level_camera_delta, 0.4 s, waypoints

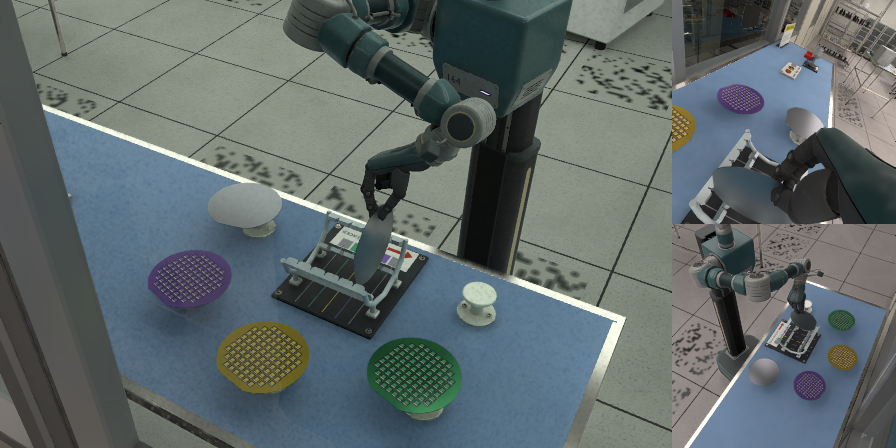R 73 786 985, -18 96 -19, -87 -7 49, 0, tips 15 40 124, 23 51 125, 6 51 125, -10 43 56, -21 39 53. Base. Camera 981, 0 64 77, 100 0 0

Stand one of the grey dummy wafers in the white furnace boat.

R500520500500500500500t501516494i498492497m500493497r500500500l501500500 B500500500
